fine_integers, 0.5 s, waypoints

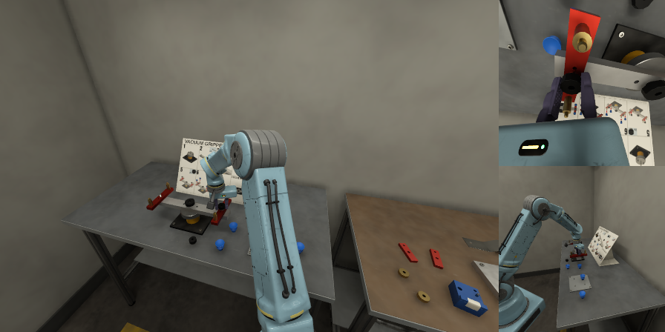R 564 -144 127, -1 0 -100, 48 88 0, 28. Base. Camera 11 129 664, 68 -54 -50, -62 -79 0
56415,-14368,12737,-7837,-30366,-19,2793,0,0,0

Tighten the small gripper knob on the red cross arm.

57145,-15705,12537,-23230,-21068,96,0,-21,-24,-1
